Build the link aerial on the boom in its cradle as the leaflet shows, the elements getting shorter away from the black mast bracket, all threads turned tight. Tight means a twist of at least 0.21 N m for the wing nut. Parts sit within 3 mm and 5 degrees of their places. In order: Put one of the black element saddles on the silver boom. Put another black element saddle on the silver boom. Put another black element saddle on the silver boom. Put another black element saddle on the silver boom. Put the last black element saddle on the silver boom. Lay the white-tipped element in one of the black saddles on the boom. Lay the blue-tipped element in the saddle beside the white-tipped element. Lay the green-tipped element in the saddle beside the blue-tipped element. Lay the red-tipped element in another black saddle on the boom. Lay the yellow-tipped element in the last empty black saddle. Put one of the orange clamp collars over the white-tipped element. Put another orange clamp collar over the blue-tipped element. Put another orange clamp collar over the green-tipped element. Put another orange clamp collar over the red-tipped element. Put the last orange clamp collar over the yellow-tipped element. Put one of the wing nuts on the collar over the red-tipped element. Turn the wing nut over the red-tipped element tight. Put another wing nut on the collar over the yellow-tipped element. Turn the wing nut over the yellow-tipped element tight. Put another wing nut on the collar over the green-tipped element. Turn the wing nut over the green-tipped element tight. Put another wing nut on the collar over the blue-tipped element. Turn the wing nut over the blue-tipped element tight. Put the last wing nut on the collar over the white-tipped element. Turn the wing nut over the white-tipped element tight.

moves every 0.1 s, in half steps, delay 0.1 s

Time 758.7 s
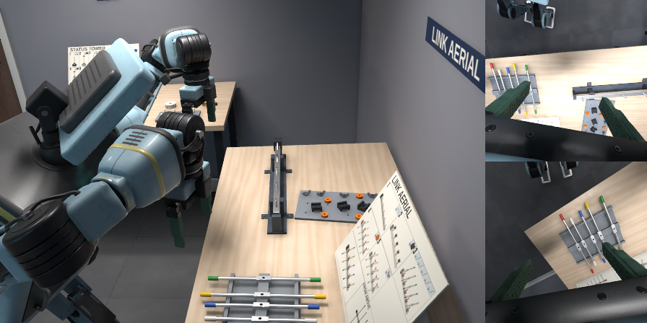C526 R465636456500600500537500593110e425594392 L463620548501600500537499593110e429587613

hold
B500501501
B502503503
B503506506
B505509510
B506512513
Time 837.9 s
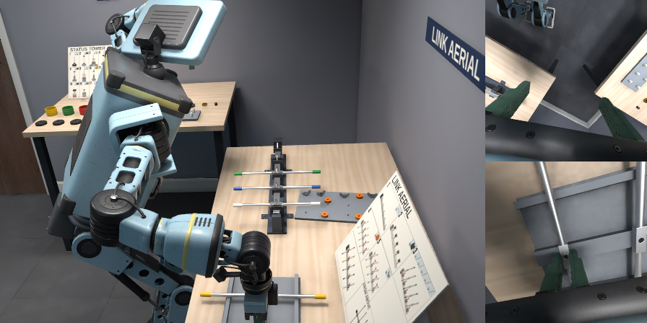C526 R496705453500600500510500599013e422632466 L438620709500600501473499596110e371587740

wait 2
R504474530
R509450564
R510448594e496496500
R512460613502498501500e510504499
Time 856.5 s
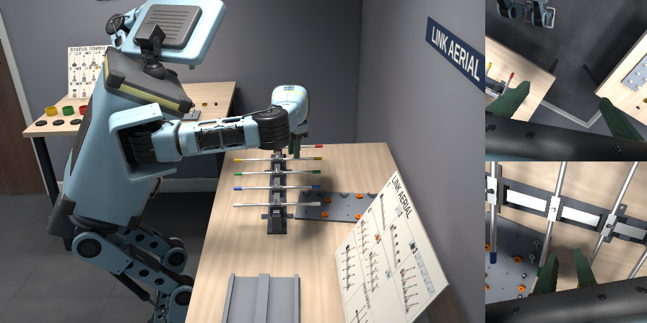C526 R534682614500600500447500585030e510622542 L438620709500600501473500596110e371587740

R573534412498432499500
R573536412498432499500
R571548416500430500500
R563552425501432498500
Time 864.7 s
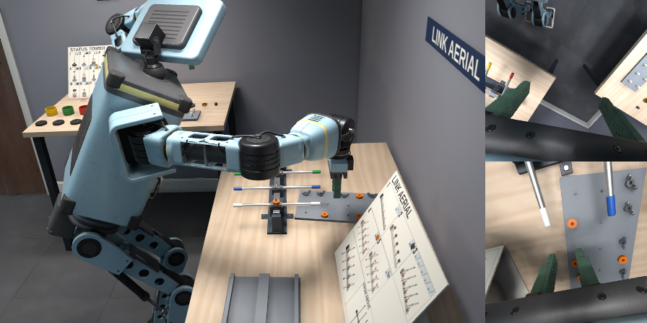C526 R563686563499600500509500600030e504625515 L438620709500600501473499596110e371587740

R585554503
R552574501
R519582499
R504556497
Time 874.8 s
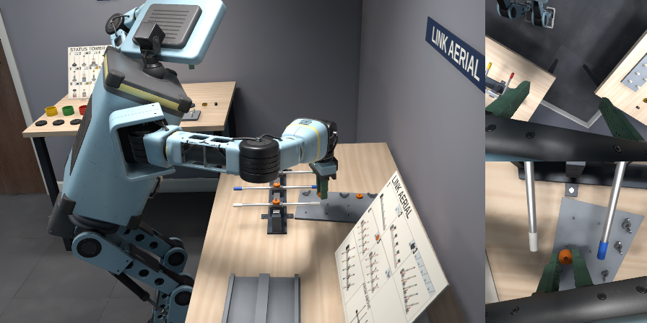C526 R545687573501600500481500598019e502624512 L438620709500600501473499596110e371587740

R428488595500518500500
R425494596502520501500e522492553
R425498596501520503500e521488562
R426498594500518500500e521492570
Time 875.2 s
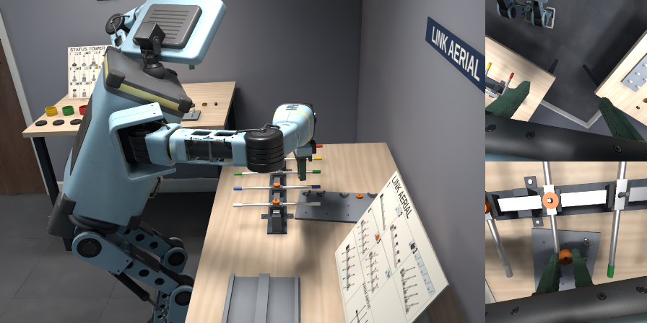C526 R530685594500600500496500600019e507622523 L438620709500600501473499596110e371587740

R436496584500516500500e517494569
R448502567502514501500
R472496539502508501500
R490500510
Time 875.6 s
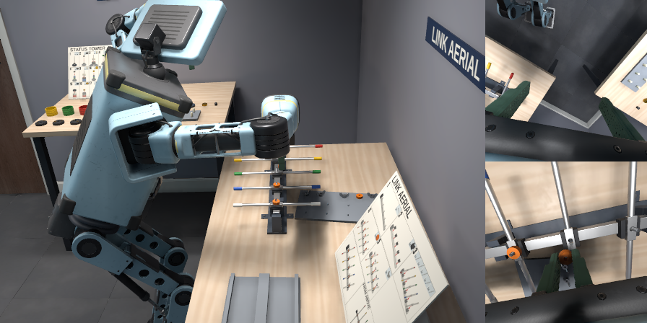C526 R517684611500600500507500600019e510622535 L438620709500600501473499596110e371587740

hold
hold
R495502502
R488504501
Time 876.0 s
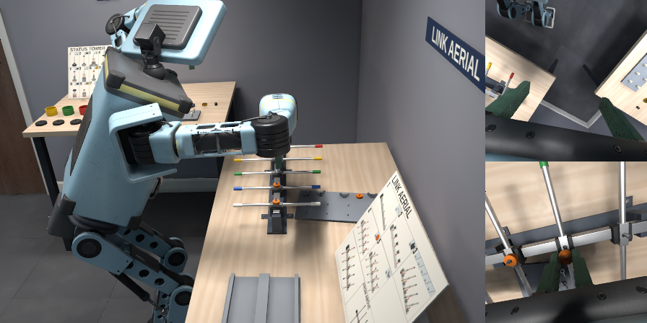C526 R517684611500600500507500600019e510622535 L438620709500600501473499596110e371587740

R491506500
R498508499
R500508500
R502508501
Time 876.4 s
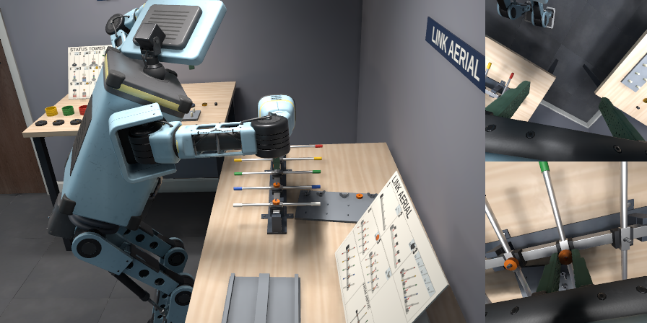C526 R515686611500600500507500600019e510623535 L438620709500600501473499596110e371587740

R500510500
R500512500
hold
hold
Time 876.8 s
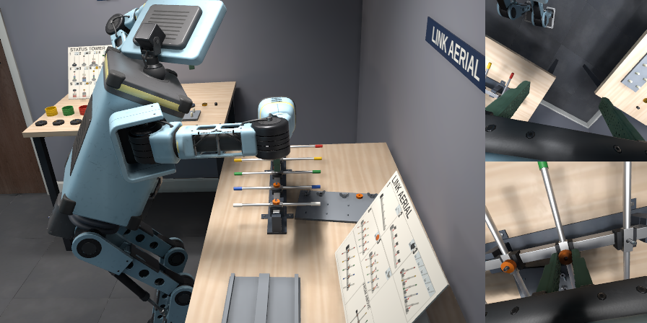C526 R515688611500600500507500600019e510624535 L438620709500600501473499596110e371587740

hold
R500504500
R500510500
R500512500
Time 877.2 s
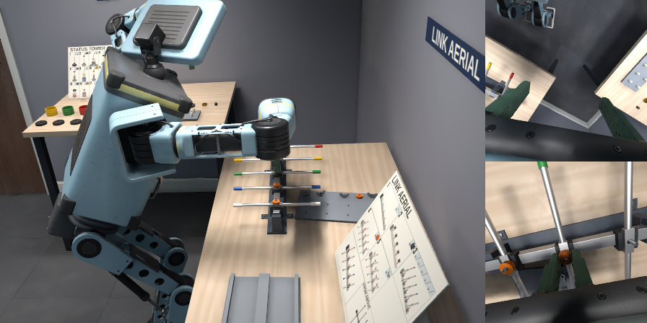C526 R515689611500600500507500600019e510624535 L438620709500600501473499596110e371587740

R500510500
R500506500
hold
hold
R498504499500500500511
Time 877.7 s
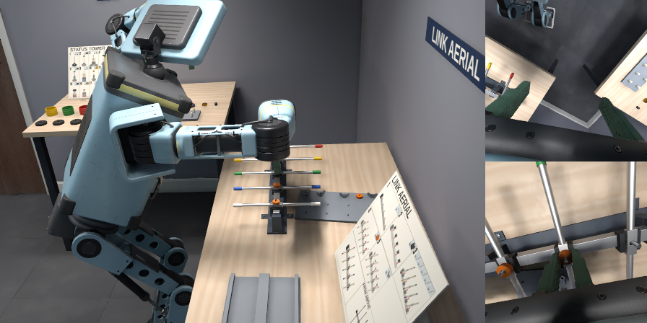C526 R515690611500600500507500600019e510625535 L438620709500600501473499596110e371587740

hold
hold
hold
R500496500
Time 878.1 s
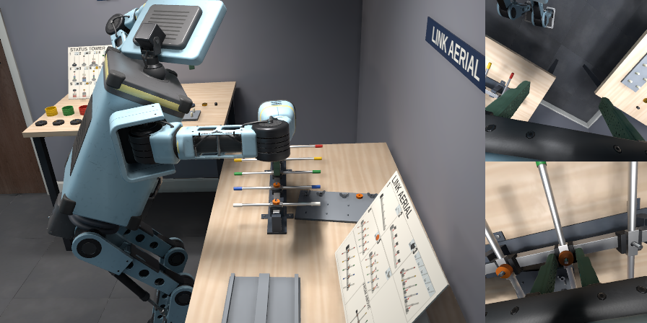C526 R515690611500600500507500600030e510625535 L438620709500600501473499596110e371587740

R500474500
R502450501
R502442501e497468496
R500450500e497468501
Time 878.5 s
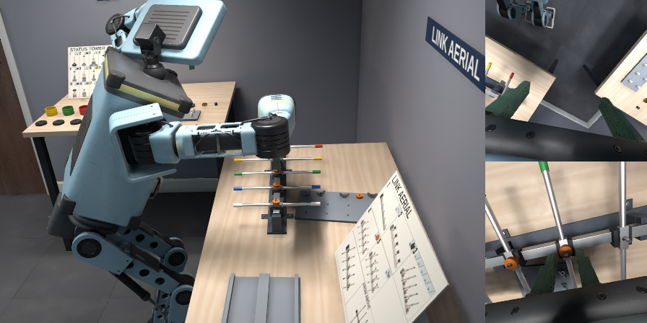C526 R515682611500600500507500600030e509621535 L438620709500600501473499596110e371587740

R498470499
R500490500
R500500500
hold
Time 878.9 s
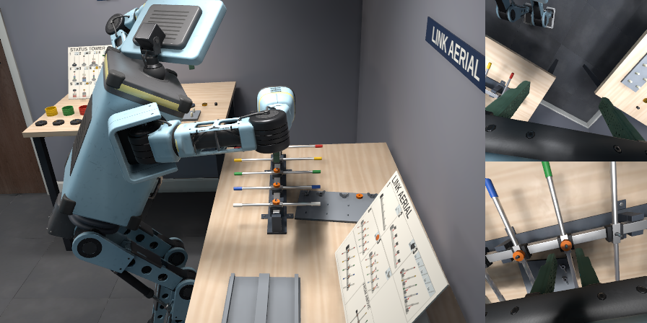C526 R515678611500600500507500600030e509618534 L438620709500600501473499596110e371587740

B501500501
B508499511
B520498529
B532498545
B537498551
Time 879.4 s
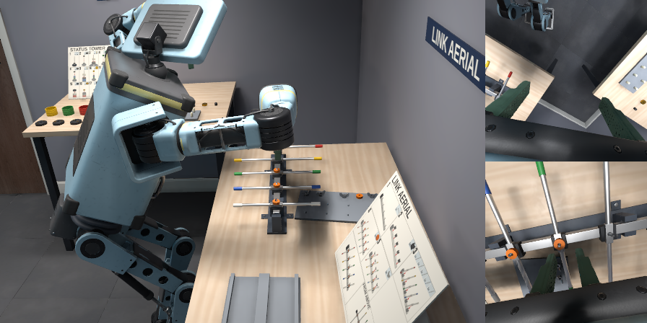C526 R519677619501600500501500600030e522618545 L436620712501600501468499595110e368587739

B534497547
B524498534
R495496497 B510499515
hold
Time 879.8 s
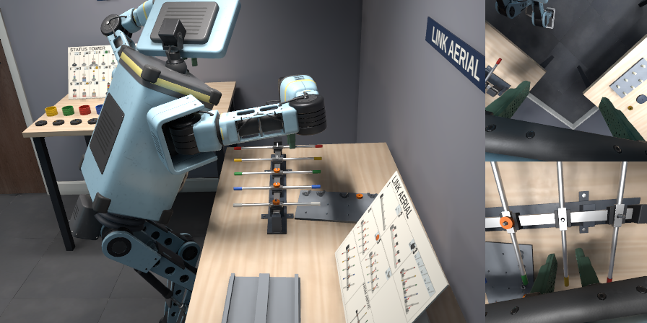C526 R531678638500600500489500599030e538618562 L437620720500600500456500590110e365587738

hold
hold
hold
hold
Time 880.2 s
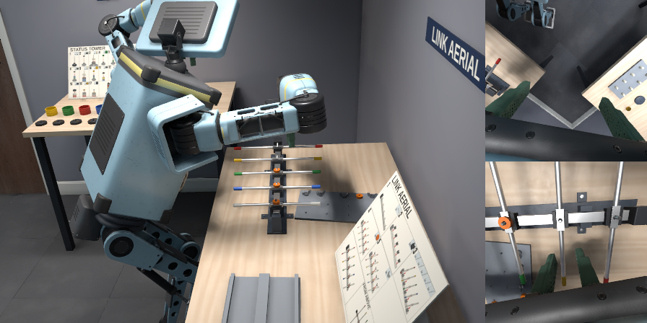C526 R530678637500600500489500599030e537618561 L436620720500600501456499590110e364587738

hold
hold
R532512474500502500500
R565524447
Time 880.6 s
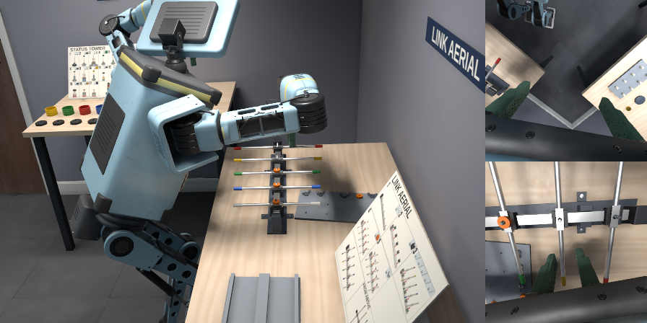C526 R530678637500600500489500599030e537619559 L436620720500600501456499590110e365587738

R584530429500504500500
R588532425500504500500e494516435
R589534423500504500500e491516436
R592532422501504498500e489512444
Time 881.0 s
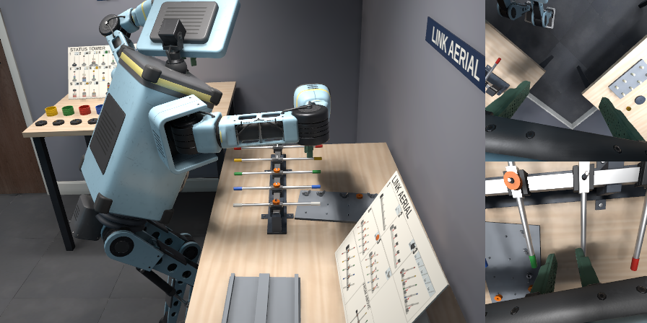C526 R549685621500600500492500600030e536623544 L436620720500600501456499590110e365587738

R592532422501504498500
R594532423500504500500
R589536423498504499500
R586534429499504497500
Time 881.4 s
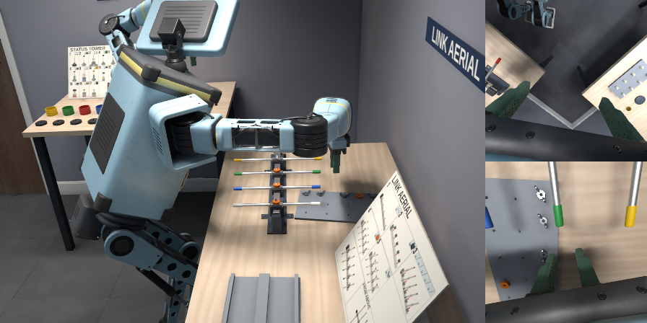C526 R569692604499600500495500600030e534627536 L436620720500600501456500590110e364587738

R570544442499504497500
R546548461500504500500
R522532480500502500500
R506510497
